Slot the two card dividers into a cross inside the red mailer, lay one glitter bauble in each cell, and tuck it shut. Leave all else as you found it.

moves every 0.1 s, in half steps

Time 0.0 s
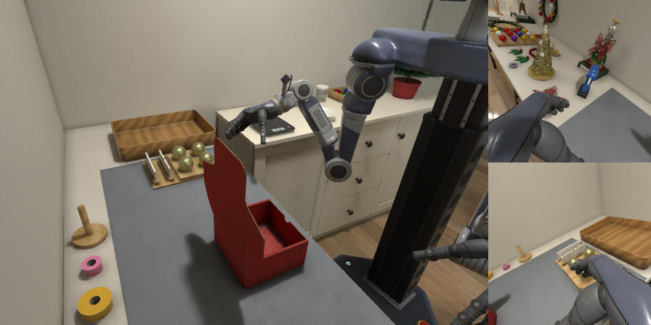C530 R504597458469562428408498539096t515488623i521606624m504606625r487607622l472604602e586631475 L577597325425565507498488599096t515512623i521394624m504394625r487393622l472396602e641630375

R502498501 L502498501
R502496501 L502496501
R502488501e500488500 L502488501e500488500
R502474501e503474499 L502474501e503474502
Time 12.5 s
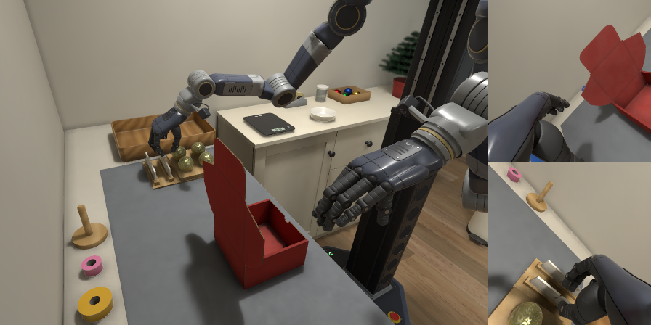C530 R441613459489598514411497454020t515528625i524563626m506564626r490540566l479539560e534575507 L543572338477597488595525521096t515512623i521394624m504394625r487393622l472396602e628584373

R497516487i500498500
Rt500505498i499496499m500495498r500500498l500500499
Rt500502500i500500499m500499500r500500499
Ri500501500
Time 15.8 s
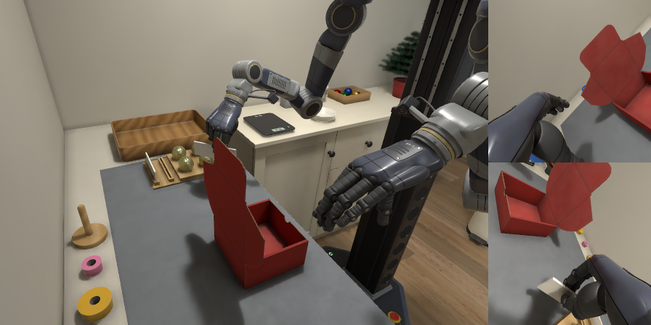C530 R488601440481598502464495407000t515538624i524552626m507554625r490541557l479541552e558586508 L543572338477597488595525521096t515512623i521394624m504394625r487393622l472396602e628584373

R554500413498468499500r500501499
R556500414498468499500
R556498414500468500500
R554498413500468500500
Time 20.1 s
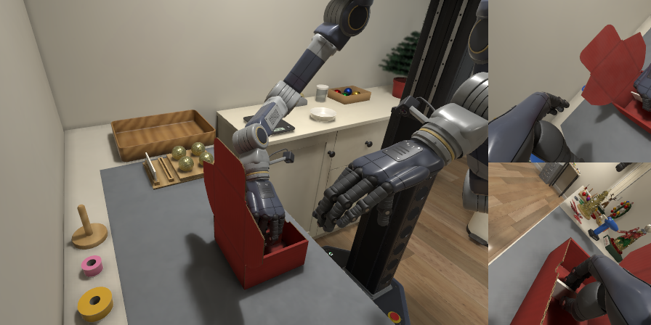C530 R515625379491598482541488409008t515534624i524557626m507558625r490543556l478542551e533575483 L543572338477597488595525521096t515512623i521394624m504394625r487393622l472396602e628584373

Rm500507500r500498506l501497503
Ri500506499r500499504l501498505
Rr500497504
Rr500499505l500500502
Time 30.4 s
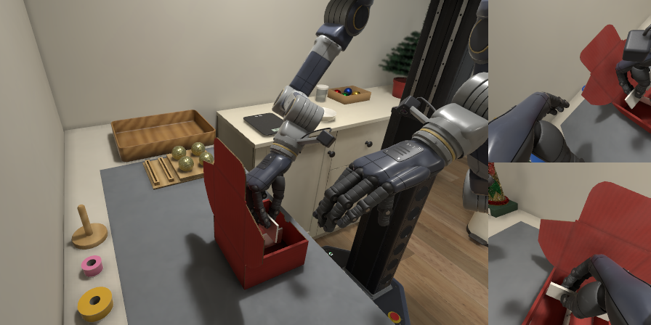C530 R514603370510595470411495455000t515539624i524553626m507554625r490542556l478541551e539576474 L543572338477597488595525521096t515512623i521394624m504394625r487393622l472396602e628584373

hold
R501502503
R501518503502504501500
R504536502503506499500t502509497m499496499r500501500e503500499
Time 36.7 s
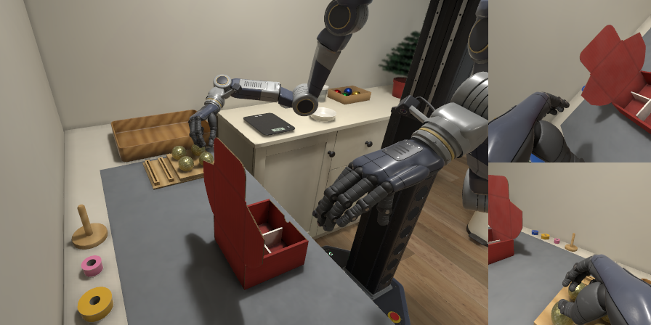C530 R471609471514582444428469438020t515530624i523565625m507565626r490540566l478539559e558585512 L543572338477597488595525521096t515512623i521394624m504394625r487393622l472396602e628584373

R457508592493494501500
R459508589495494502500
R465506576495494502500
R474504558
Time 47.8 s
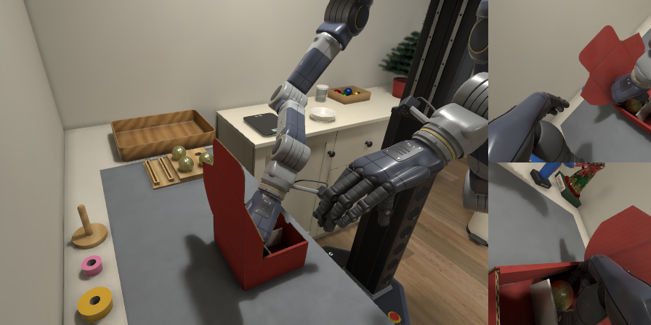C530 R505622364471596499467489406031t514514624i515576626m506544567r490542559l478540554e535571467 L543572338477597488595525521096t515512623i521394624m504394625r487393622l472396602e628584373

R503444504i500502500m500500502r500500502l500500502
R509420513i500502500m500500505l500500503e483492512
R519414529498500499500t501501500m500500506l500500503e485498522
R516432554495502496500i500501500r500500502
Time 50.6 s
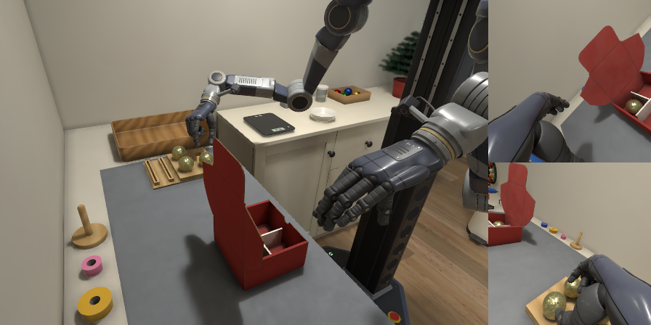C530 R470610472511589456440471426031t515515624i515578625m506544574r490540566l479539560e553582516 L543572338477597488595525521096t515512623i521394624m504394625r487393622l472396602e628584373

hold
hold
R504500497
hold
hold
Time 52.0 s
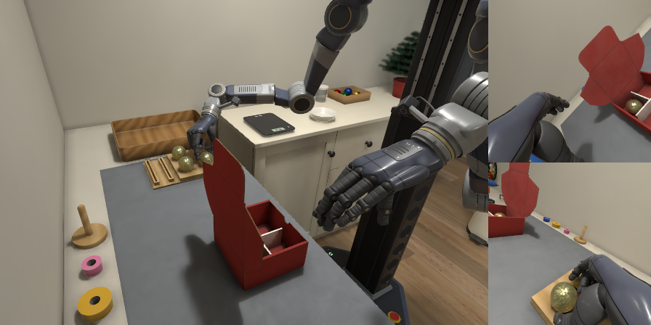C530 R471620469512589457439472425039t515510624i515584625m506544574r490540566l479539560e555583514 L543572338477597488595525521096t515512623i521394624m504394625r487393622l472396602e628584373

hold
hold
R500498500
R500496500
hold
R502498501
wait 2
Rt500507500i500495500
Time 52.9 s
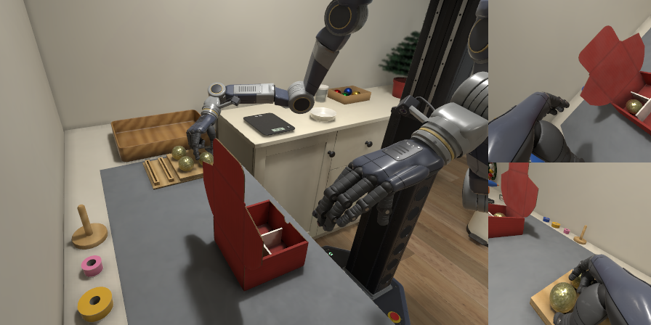C530 R471620469512589457439472425039t515510624i515584625m506544574r490540566l479539560e554583514 L543572338477597488595525521096t515512623i521394624m504394625r487393622l472396602e628584373

hold
Ri500495500
Rt500504500i500495500
Rt500498500i500495500
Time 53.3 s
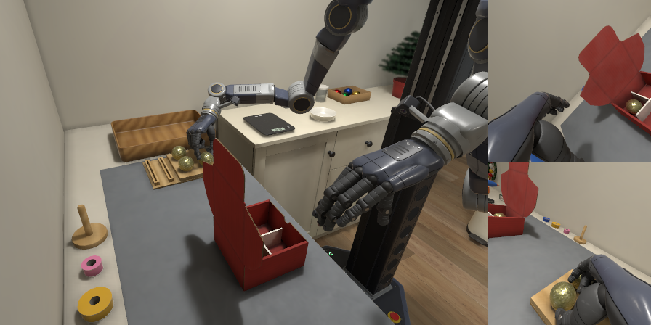C530 R471620469512589457439472425031t515516624i515579625m506544574r490540566l479539560e554583514 L543572338477597488595525521096t515512623i521394624m504394625r487393622l472396602e628584373

Ri500495500
Rt501500500i500499500
Rt500506499i500496499m500500499r500500499l500500499
R510488489501498503500t500507500i500495499m500500497r500500497l500500497
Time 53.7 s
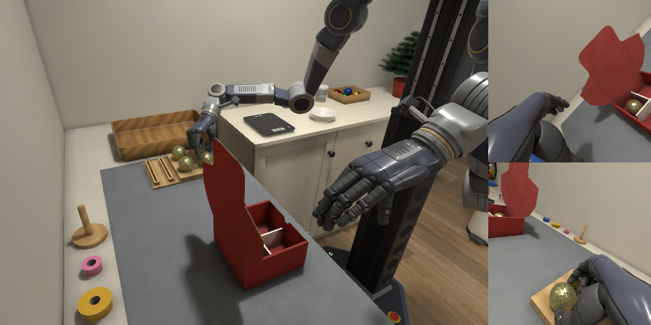C530 R471620469512589457439472425029t515515624i515575625m506544574r490540566l479539560e554583514 L543572338477597488595525521096t515512623i521394624m504394625r487393622l472396602e628584373

R519468469505496507500t500507500i501494499l501500497
R532458444511494510500m500500497r500500497
R543462421515494514500m500500497r500500497l501501498
R549468408518494518500i500494499m500500497l500500498e537514474
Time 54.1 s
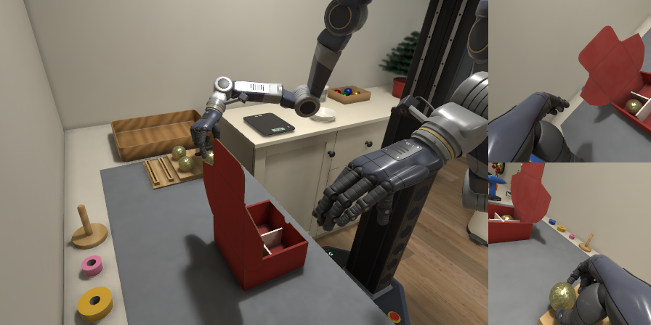C530 R475614461508592463444473422027t515517625i515574625m507544570r491540562l479539557e560586509 L543572339477597488595525521096t515512623i521394624m504394625r487393622l472396602e628584373

R551470405517492520500m500500497r499501498l500500498e531510477
R550472407517492520500
R549472408517492520500
R548472408517492520500r500501499l500501499
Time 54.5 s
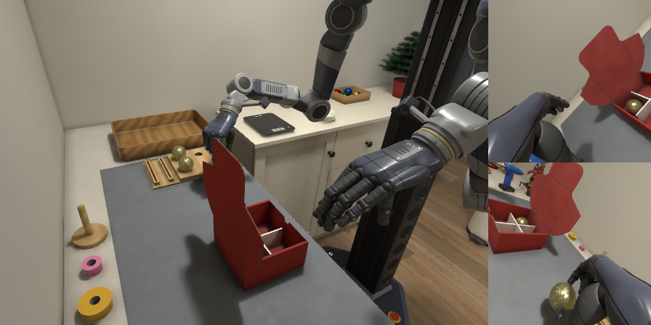C530 R487607438494597478453478415027t515517625i515574625m507544567r490541560l479540555e565588505 L543572338477597488595525521096t515512623i521394624m504394625r487393622l472396602e628584373

R549472406518494518500
R545476404518494518500
R539482403519492520500
R530488399522490524500
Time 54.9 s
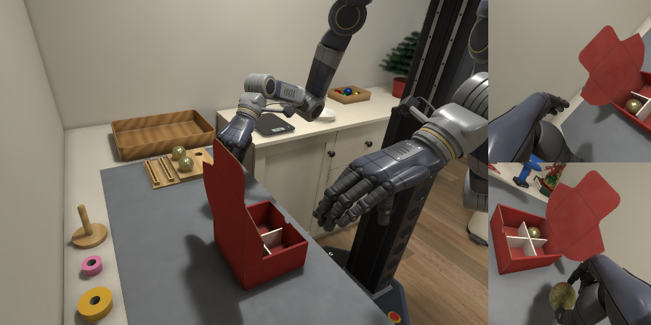C530 R496602417481598491461484409027t515517625i515574625m507544567r490542559l478541554e557586502 L543572338477597488595525521096t515512623i521394624m504394625r487393622l472396602e628584373

R522496397523490525500e397466460
R515500396523490525500
R513502397522492524500
R510504407515494519500
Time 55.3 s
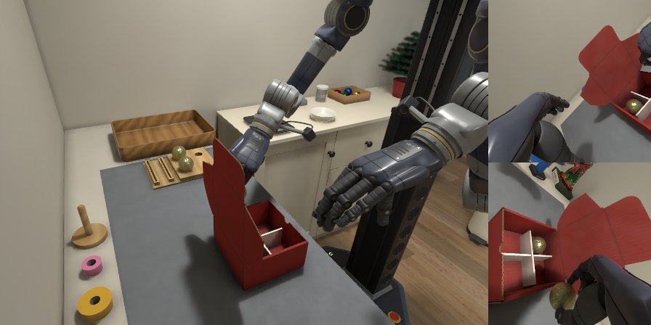C530 R499601397465594505469494405027t515517625i515574625m507544567r490542559l478541554e536578489 L543572338477597488595525521096t515512623i521394624m504394625r487393622l472396602e628584373

R507504423510496512500
R502504450505498504500
R501502480
hold
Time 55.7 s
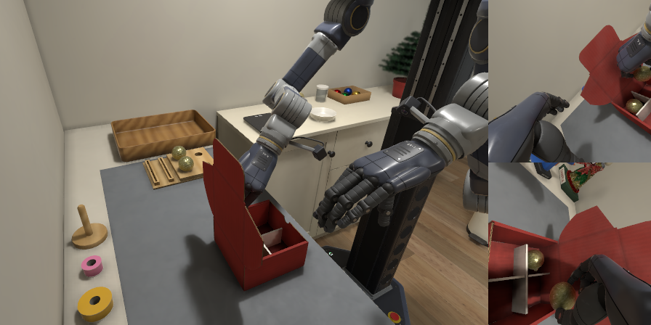C530 R500602382458590511472498404027t515517625i515574625m507544567r490542559l478541554e531572478 L543572338477597488595525521096t515512623i521394624m504394625r487393622l472396602e628584373

hold
hold
hold
hold
R500500504
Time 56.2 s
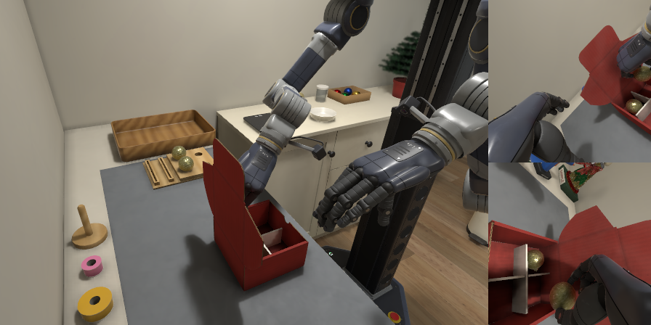C530 R500602382458590510472498404027t515517625i515574625m507544567r490542559l478541554e532572478 L543572338477597488595525521096t515512623i521394624m504394625r487393622l472396602e628584373

hold
R500500504
hold
hold
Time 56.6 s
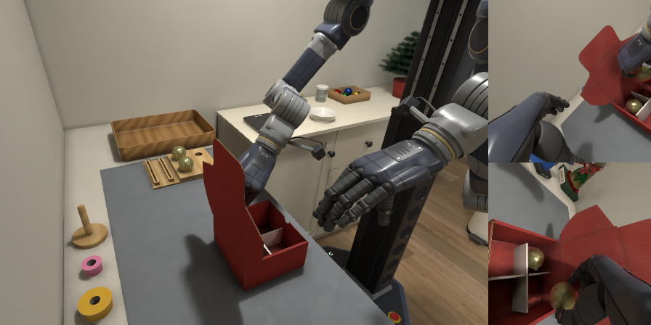C530 R499603382458590510472498404027t515517625i515574625m507544567r490542559l478541554e532573478 L543572338477597488595525521096t515512623i521394624m504394625r487393622l472396602e628584373

R494528499501500503500
R487558496
R485566495499498502500
R488556497
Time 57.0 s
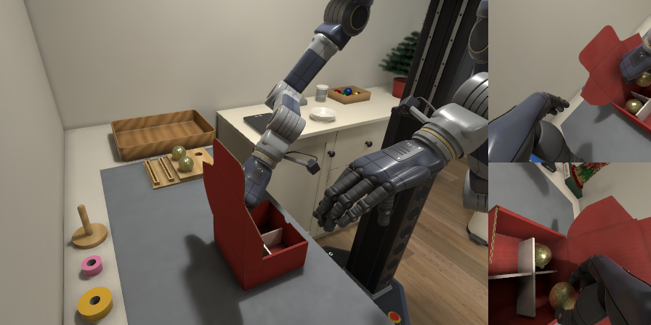C530 R497613381457590511472498404027t515517625i515574625m507544567r490542559l478541554e533574478 L543572338477597488595525521096t515512623i521394624m504394625r487393622l472396602e628584373

R496542500
R499530502e500500500
R502526501
R501524503
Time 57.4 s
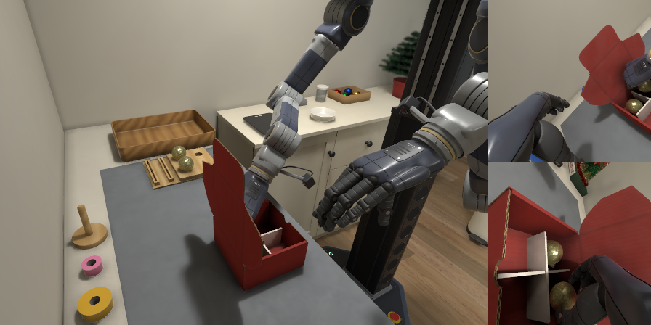C530 R496620381457590510472498404027t515517625i515574625m507544567r490542559l478541554e534574479 L543572338477597488595525521096t515512623i521394624m504394625r487393622l472396602e628584373

R501516503
R501504503
hold
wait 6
Rt500503500i501497500
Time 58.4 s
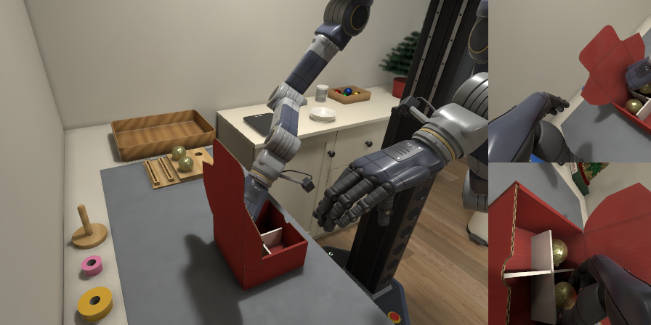C530 R496623381457590510472498404027t515517625i515574625m507544567r490542559l478541554e535575479 L543572338477597488595525521096t515512623i521394624m504394625r487393622l472396602e628584373

Rt499500500i500499500
Rt500499500i500502500
Rt500498500i500503500
Rt500498500i500502500
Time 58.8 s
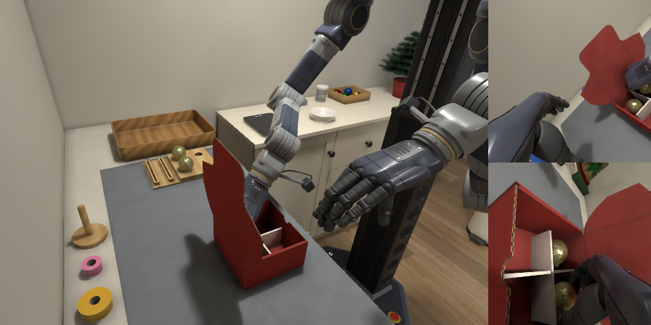C530 R496623381457590510472498404029t515515625i515575625m507544567r490542559l478541554e535575479 L543572338477597488595525521096t515512623i521394624m504394625r487393622l472396602e628584373

hold
R502478501
R504446502
R508422511t500501500i500501500m500500502r500500502l500500501
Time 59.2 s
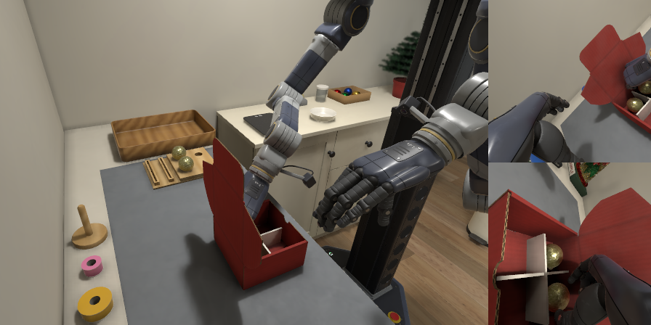C530 R496620381457590510472498404031t515514625i515577625m507544567r490542559l478541554e534574479 L543572338477597488595525521096t515512623i521394624m504394625r487393622l472396602e628584373

R518414522m500500505r500500503l501498503
R513428546502502501500m500500506r500500503
R494460575504504502500i500501500l500499504e506512547
R477488591506504501500r500500502l500500502e514518563
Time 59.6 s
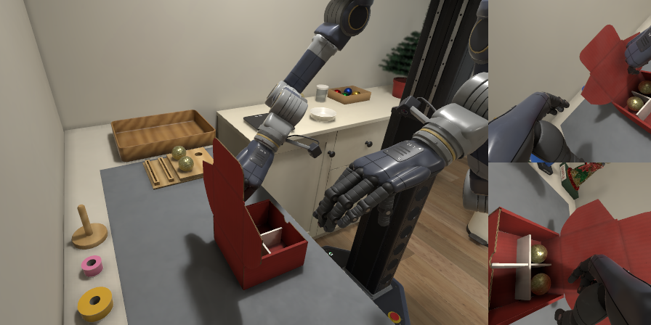C530 R498603390456589511471498404031t515515625i515578625m507544573r490541563l479539557e534576485 L543572338477597489595525521096t515512623i521394624m504394625r487393622l472396602e628584373

R468500596m500500501r500500502l500500502e525520563
R462504595504502500500r500500502
R456508590m500500501
R451510587504502502500r500499501
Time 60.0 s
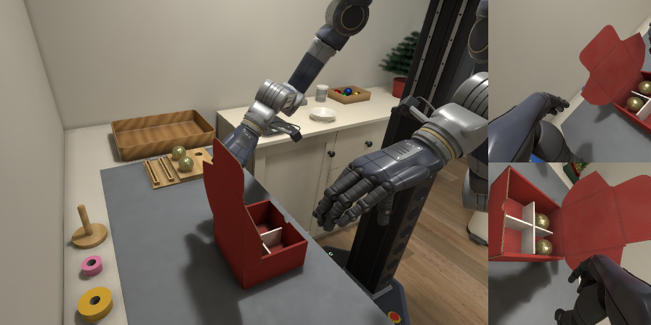C530 R489604411456589514470501405031t515515625i515578625m507543574r490541565l479539559e541580499 L543572338477597488595525521096t515512623i521394624m504394625r487393622l472396602e628584373

R449510586504502502500r500499501
R450510584503502499500
R449512586503502499500e518502536
R449512586504502502500e514500536
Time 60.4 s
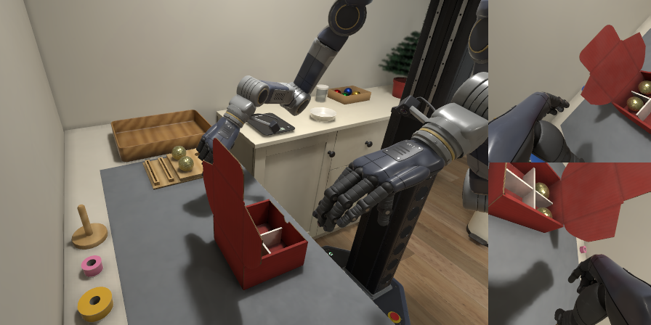C530 R479606427456588516469502405031t515515625i515578625m507544574r490540566l479539559e548582507 L543572338477597488595525521096t515512623i521394624m504394625r487393622l472396602e628584373

R449510586504502502500
R449510586502502501500
R449510586502502501500
R455510578502502501500
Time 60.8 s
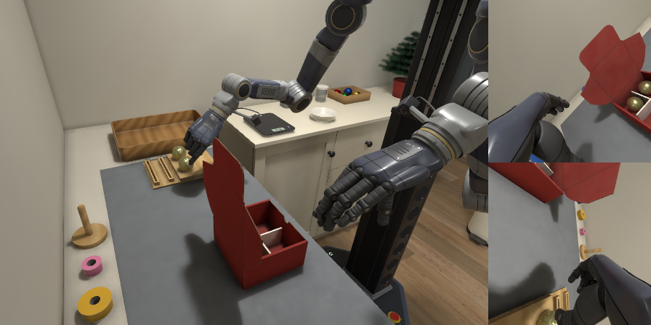C530 R466609448456588519467504406031t515515625i515578625m507544574r490540566l479539559e550582514 L543572338477597488595525521096t515512623i521394624m504394625r487393622l472396602e628584373

R463506562502502501500
R475504541
R491500518
hold
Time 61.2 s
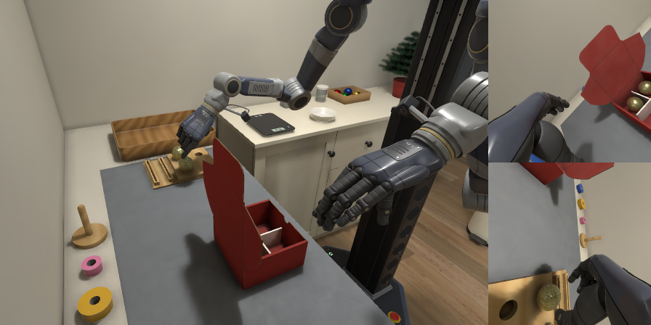C530 R460610458455587520467504406031t515515625i515578625m507544574r490540566l479539559e550581516 L543572338477597488595525521096t515512623i521394624m504394625r487393622l472396602e628584373

hold
hold
hold
hold
R503500499
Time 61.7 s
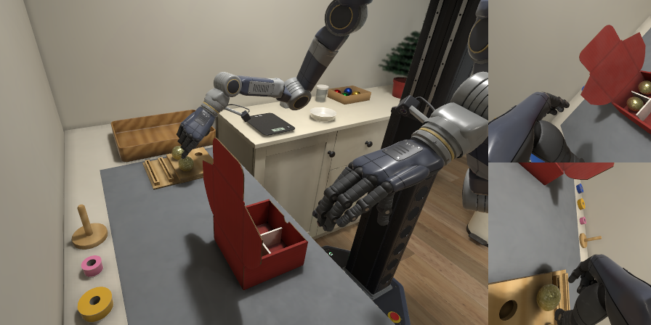C530 R460610458455587520466504406031t515515625i515578625m507544574r490540566l479539559e550581516 L543572338477597488595525521096t515512623i521394624m504394625r487393622l472396602e628584373

hold
hold
hold
R498522504501500498500t500494500i500506500
R495544506
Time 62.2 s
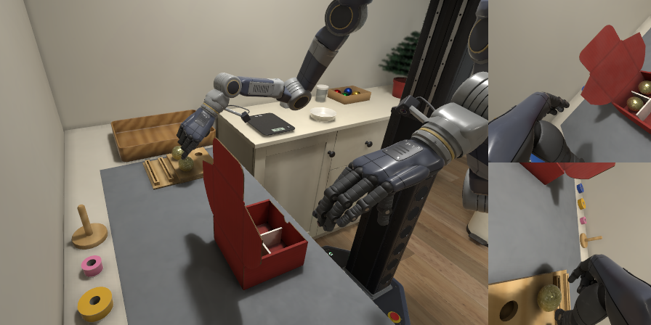C530 R460611458455587520466504406031t515515625i515578625m507544574r490540566l479539559e550581516 L543572338477597488595525521096t515512623i521394624m504394625r487393622l472396602e628584373

R492548507e499498502
R493538505
R496520505502500501500
R502508501
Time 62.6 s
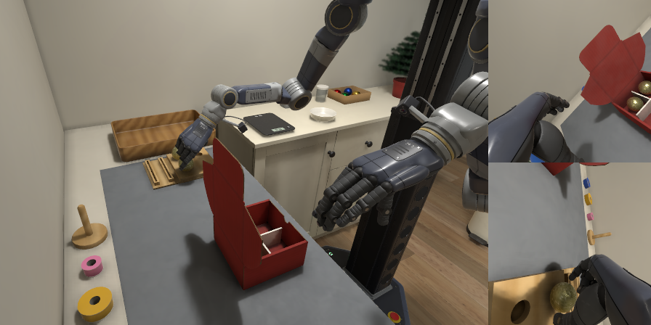C530 R458621459456588521467506406040t515509625i515584625m507544574r490540566l479539559e550581516 L543572338477597488595525521096t515512623i521394624m504394625r487393622l472396602e628584373

hold
R502498501
hold
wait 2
R501496503
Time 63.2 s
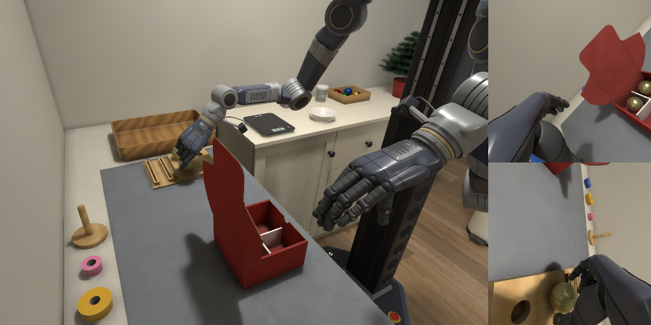C530 R458621459456587521467506406040t515509625i515584625m507544574r490540566l479539559e550581516 L543572338477597488595525521096t515512623i521394624m504394625r487393622l472396602e628584373

hold
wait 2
Rt500506500i500495500
hold
Ri500495500
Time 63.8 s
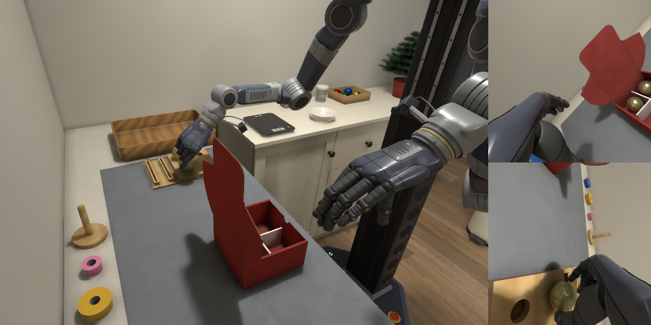C530 R458620459456587521467506406033t515514625i515580625m507544574r490540566l479539559e550581516 L543572338477597488595525521096t515512623i521394624m504394625r487393622l472396602e628584373

Rt500504500i500495500
Ri500495500
Rt500503500i500495500
Rt500499500i500498500
R500500500t501504499i501496499m500500499
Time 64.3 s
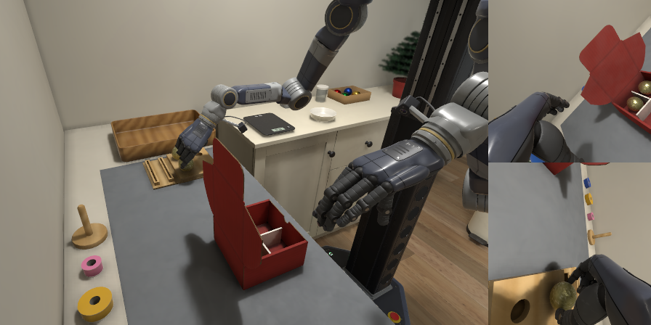C530 R458620459456587521467506406029t515516625i515575625m507544574r490540566l479539559e550581516 L543572338477597488595525521096t515512623i521394624m504394625r487393622l472396602e628584373

Rt501506499i501495499m500500497r500500497l501501498
Rt501508499i501495500
R508488493498500499500t500507499m500500497r500500497l501500497
R519468476495500493500m500500497r500500497l500500498
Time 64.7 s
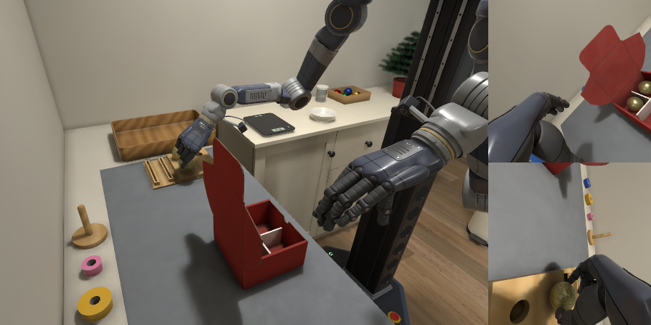C530 R458619458456588521467505406028t515517624i515575626m507544571r490540563l479540557e550581516 L543572338477597488595525521096t515512623i521394624m504394625r487393622l472396602e628584373

R531458455494500486500i500494499m500500497l500500498
R544462437494500481500i500493499m500500497r500501498l500501498
R552468425494500477500t500504500i500495499m500500497r500501498
R554470422492500476500l500501499
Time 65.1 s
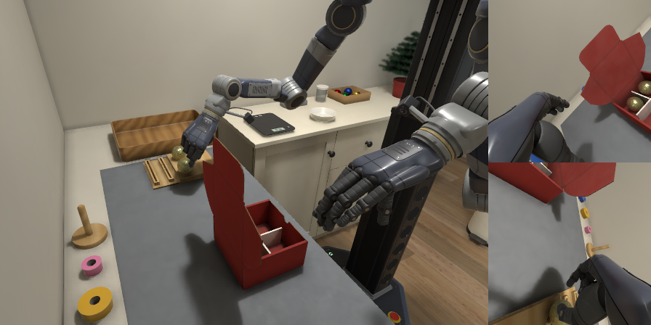C530 R467612445469594516467505406018t515523624i515568625m507544567r490541560l479540554e544579513 L543572338477597488595525521096t515512623i521394624m504394625r487393622l472396602e628584373

R546474433493500479500t500502501i500498501m500500507r500499506l500499505
R526486466t500502501
Rt500503501i500498501
R501498503498500499500t500505500i500495500
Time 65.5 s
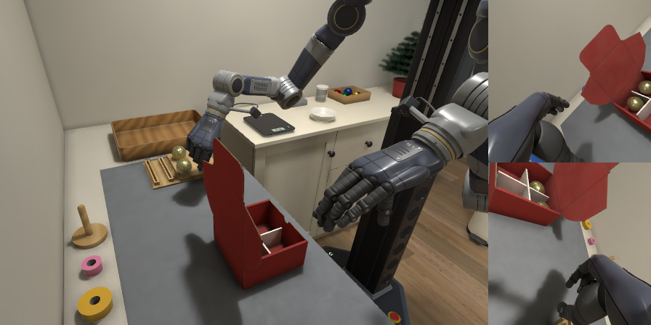C530 R473609436478597513468506405014t515526625i515566626m507543574r490540566l479539559e540578510 L543572338477597488595525521096t515512623i521394624m504394625r487393622l472396602e628584373

Rt500506500i500494500
R502500501t500506500i500494500
Rt500505500i501494500
R502498501t500505500i501494500
